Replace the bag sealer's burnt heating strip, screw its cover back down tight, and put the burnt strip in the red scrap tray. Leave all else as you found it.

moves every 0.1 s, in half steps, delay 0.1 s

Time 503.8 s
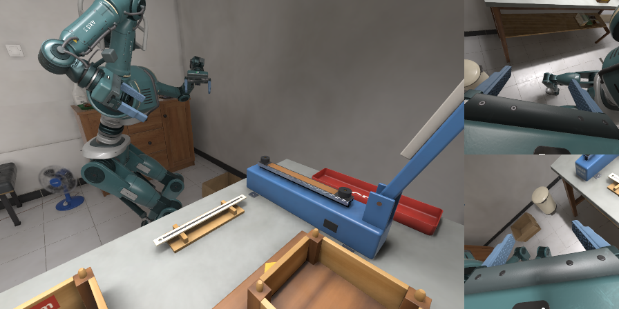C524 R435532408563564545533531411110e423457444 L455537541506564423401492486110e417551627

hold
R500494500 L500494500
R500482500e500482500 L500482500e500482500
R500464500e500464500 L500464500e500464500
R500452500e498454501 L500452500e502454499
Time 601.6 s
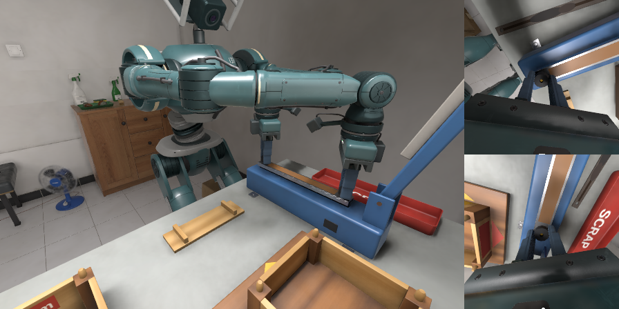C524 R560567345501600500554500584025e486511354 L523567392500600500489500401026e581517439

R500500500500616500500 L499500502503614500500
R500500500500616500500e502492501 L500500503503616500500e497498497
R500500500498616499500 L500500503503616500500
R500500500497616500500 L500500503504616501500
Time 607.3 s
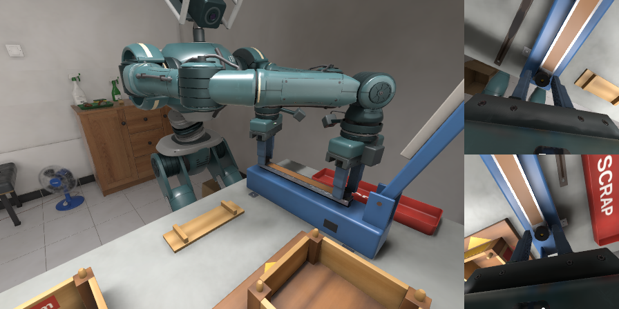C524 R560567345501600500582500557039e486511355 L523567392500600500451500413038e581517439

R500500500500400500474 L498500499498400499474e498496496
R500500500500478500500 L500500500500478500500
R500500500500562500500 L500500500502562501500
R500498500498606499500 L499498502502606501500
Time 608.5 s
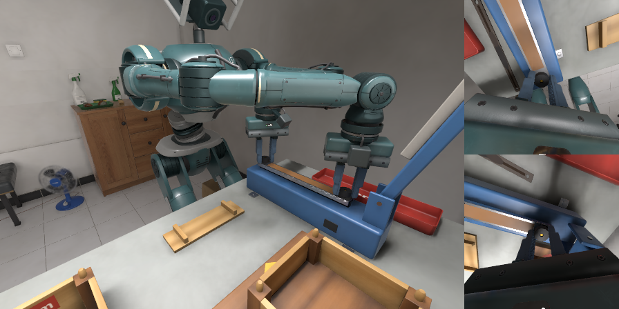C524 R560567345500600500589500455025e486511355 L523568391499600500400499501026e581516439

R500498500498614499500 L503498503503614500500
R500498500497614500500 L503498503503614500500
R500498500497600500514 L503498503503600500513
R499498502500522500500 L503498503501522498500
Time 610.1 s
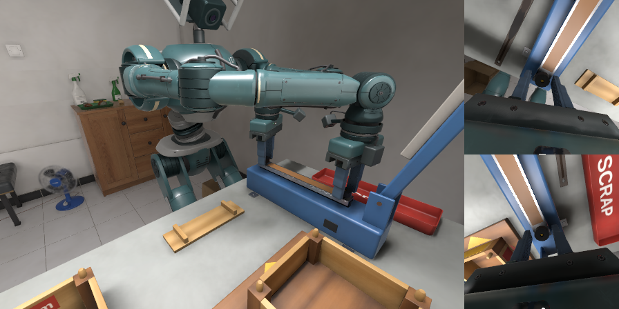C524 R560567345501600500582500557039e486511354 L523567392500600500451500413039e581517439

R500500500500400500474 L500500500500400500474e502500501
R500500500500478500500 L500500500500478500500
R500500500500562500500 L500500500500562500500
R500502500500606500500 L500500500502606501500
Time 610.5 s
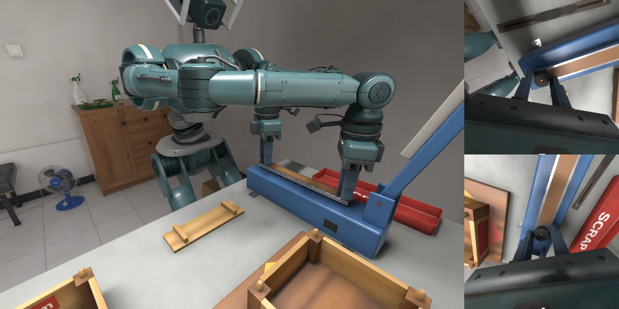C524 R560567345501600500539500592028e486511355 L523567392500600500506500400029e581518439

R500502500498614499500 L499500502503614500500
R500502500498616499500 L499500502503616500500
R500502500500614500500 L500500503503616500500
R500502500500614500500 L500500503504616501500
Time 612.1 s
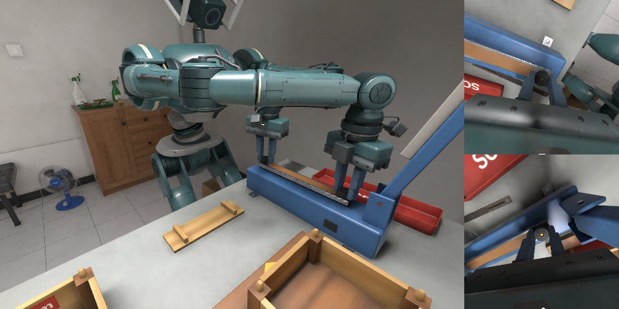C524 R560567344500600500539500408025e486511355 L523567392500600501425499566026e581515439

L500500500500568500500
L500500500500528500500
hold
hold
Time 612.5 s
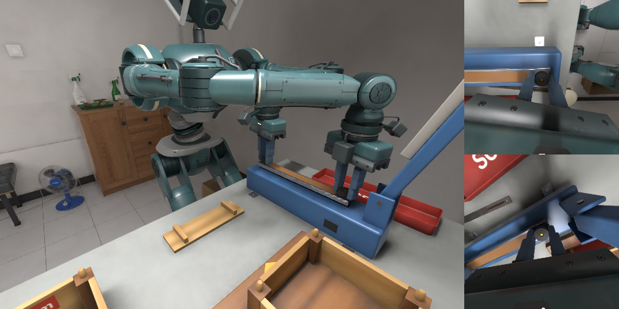C524 R560567344500600500539500408025e486511355 L523568392500600500458500591025e581515439

R500500500500502500517 L500500500500502500517
hold
hold
L500500500500502500500
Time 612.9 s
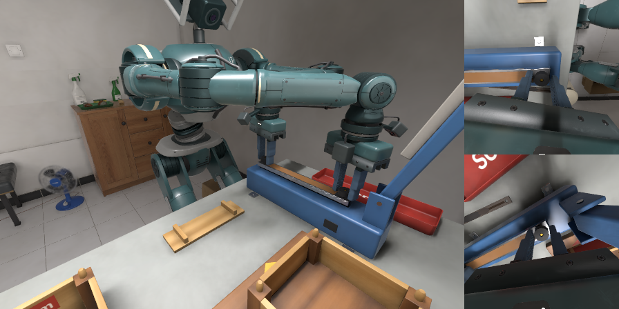C524 R560567344500600500538500408034e486511355 L523568392500600500458500591038e581515439

R500496500 L500498500
R500480500 L500480500
R496460502500500497500 L500462500500492500500
R476450500502504489500 L500468500500458500500
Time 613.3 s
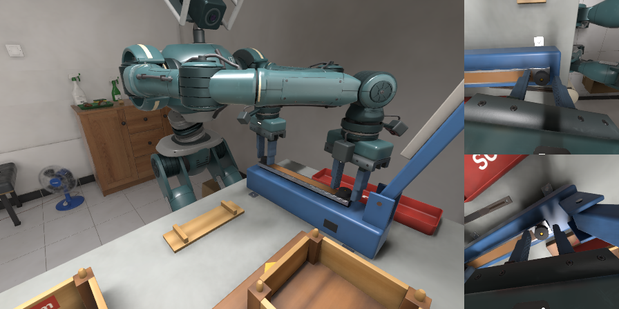C524 R560566344500600500538500407042e486510355 L523566392500600500459500591042e581514439

R452452498506506478503 L500488500500420500500
R429462497509508471500e374484423 L498500499498396499500
R415470500510508467500e356498428 L500500500498388499500
R409480501510508467500e353512444 L499500502498386499500
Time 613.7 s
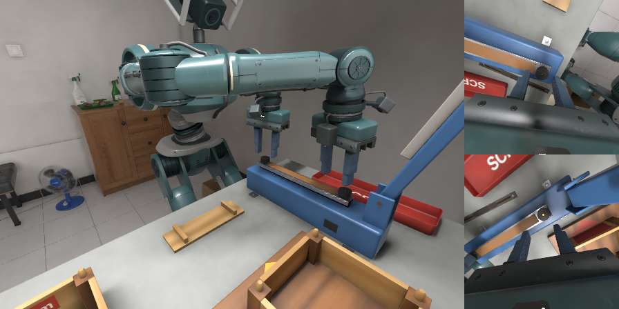C524 R552556344515599502534497406045e470506343 L523562392500600500421500561042e581512438

R411484499512508468504 L500500500498388499500
R409490501513506469500 L516488500488416495500
R409490501512506468500 L534470500477454490500
R411490502513508466500 L550478503472474486500
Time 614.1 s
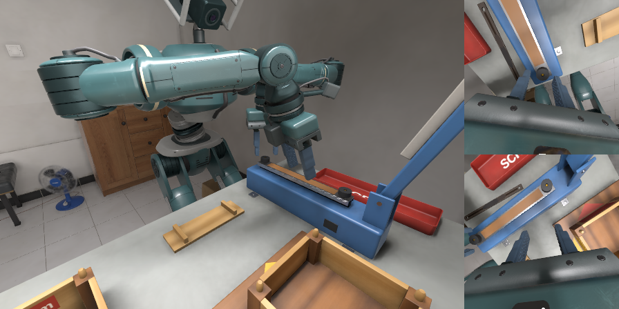C524 R533552344538592508528496404049e438509334 L524561392502600498400501490042e582511439

R412490501515508468500 L560502504471480485500
R413494499513506469500 L563522504471482485500
R413494499512504471500 L560530504469482487497
R442494500510504479500 L554532505469482489500
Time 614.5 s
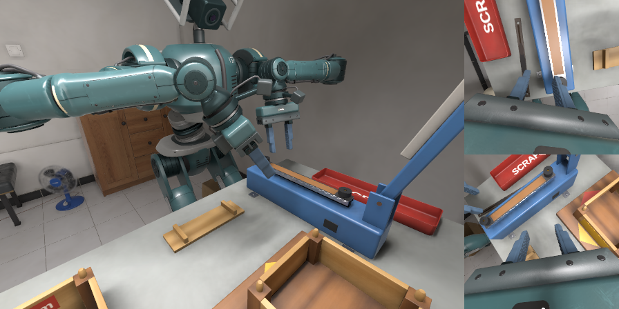C524 R511550345562578512522498402049e400515342 L537561392515596475405508471042e590511452

R477498499 L553536503469482489500
L551542502467482490500
L546548502467484490500e513532543
L536550502465484491500e508542539
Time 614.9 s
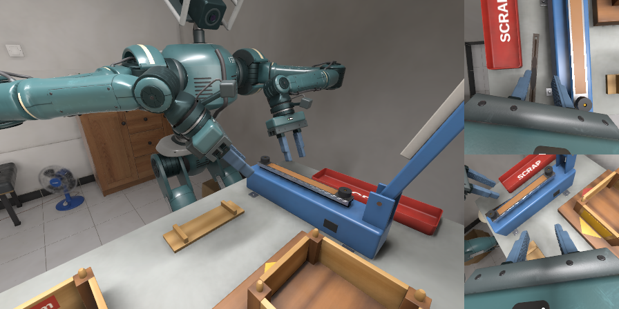C524 R506549345567573514520500402049e396515344 L547568393525588459410506458039e593516460

L527550499467486492500e502550531
R500500500 L516536500478490494500
hold
hold
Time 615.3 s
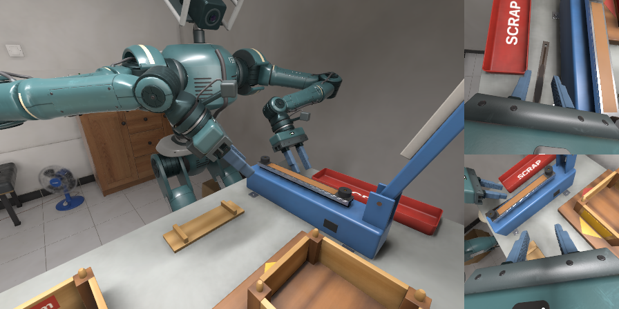C524 R506549345567573514520500402049e396515344 L553578393535576444415500447039e594525467

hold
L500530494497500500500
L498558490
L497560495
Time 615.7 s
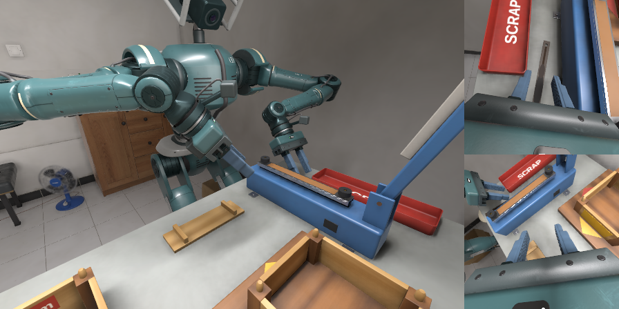C524 R506549345567573514520500402049e396515344 L553582392535575444415500447039e594526467

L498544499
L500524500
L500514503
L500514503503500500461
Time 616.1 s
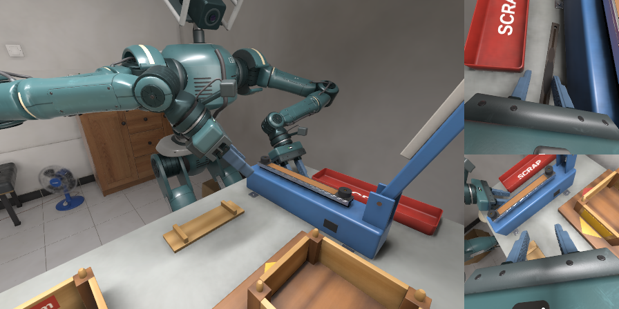C524 R506549345567573514520500402049e396515344 L553588391535574442415499447039e593532467

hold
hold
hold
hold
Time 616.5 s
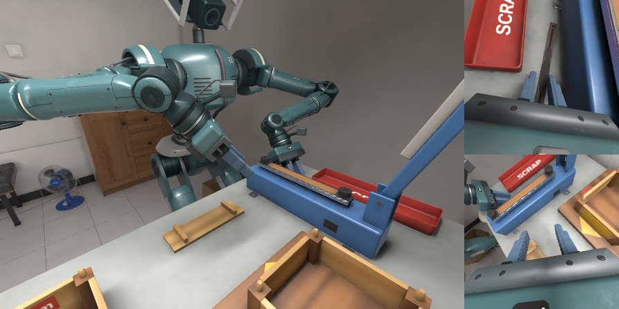C524 R506549345567573514520500402049e396515344 L552588391534573441415498448017e592532466

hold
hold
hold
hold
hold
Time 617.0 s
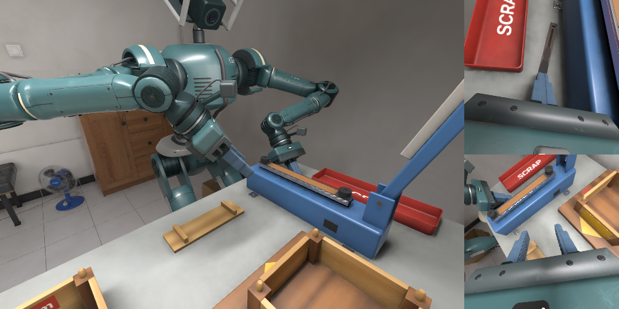C524 R506549345567573514520500402049e396515344 L552588391535573442415499448000e592532467

L502498501e501488493
L501486498506500502518
L505478488503506500500
L507480482500514500529
L510482482500516500500
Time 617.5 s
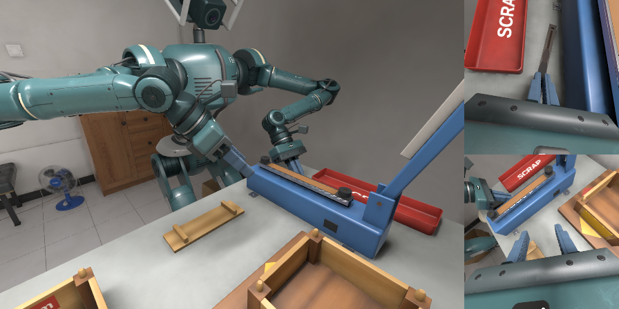C524 R506549345567573514520500402049e396515344 L553586390534575443414500449010e593529466

L507482485500512500500
L505488491500506500500
hold
hold
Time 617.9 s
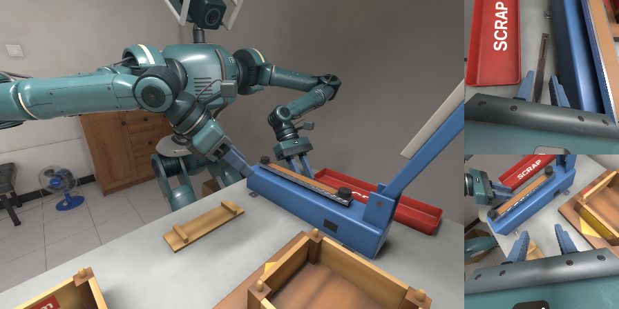C524 R506549345567573514520500402049e396515344 L554583387529575440410500457030e594526468

hold
L500514500502502501500
L500530500503502500500
L502536501
L500532500
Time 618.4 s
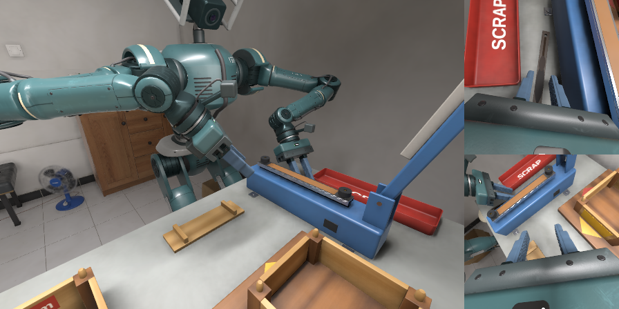C524 R506549345567573514520500402049e396515344 L554587387528575441410500457030e594528468

L500518500
L500506500
L500506500502500501470
hold
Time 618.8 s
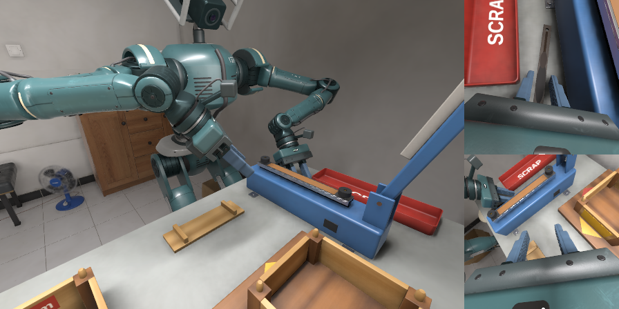C524 R506549345567573514520500402049e396515344 L554589387528575440410500457030e593529468

hold
hold
hold
hold
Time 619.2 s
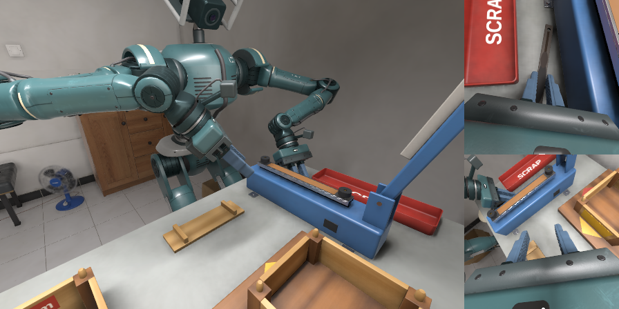C524 R506549345567573514520500402049e396515344 L554589387527575440409499458017e593529468

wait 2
L504490501e503486497
L508472499501498498500e505474497
L532450488500492500500
L560440480500486500500
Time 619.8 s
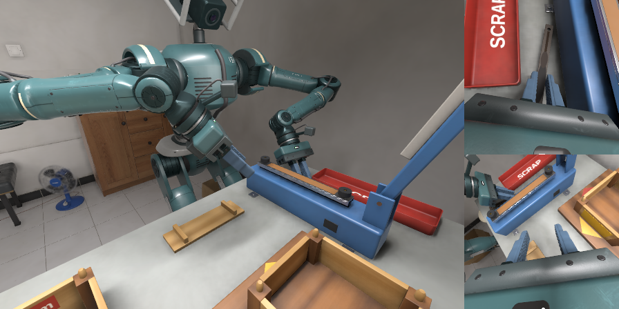C524 R506549345567573514520500402049e396515344 L557584386529575441410500456017e594525468

L583450471500484500500
L594464468500484500500
L598478466500484500500e505474510
L600486464498484499500
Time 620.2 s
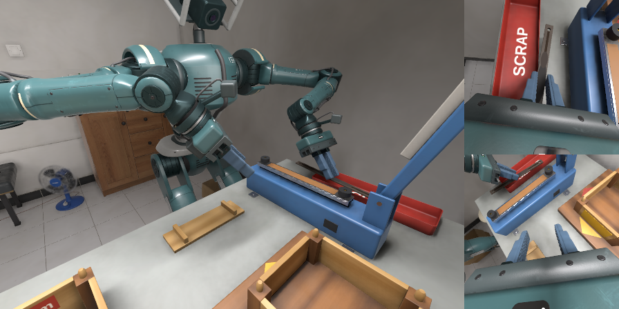C524 R506549345567573514520500402049e396515344 L573576381535576445415500447017e596520471

L598502466498484499500
L589516471498486499500
L553516482500492500500
hold
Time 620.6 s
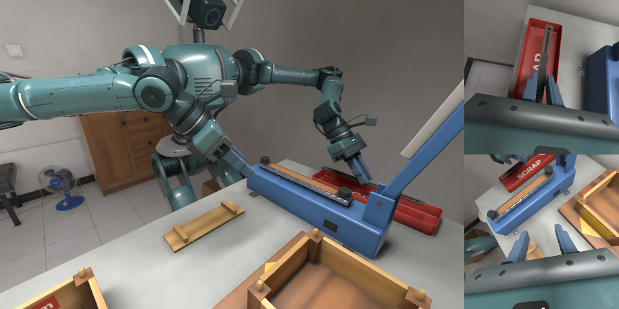C524 R506549345567573514520500402049e396515344 L593578373540576448422500438017e596519470

L500500500
L499500502
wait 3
L499500502
hold
